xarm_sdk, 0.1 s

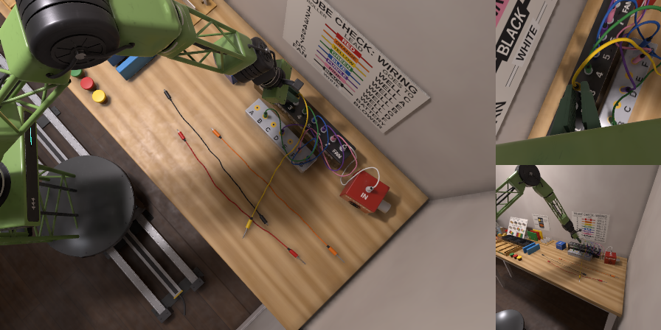R 993 139 122, 54 -19 -82, -33 -94 0, 11. Camera 826 -223 1188, -1 17 -99, 99 -14 -3
arm.set_servo_cartesian([992.8, 139.0, 122.1, -179.9, -34.9, -19.5])
arm.set_gripper_position(88)

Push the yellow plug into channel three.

arm.set_servo_cartesian([992.3, 138.0, 118.1, -180.0, -34.8, -19.5])
arm.set_gripper_position(0)
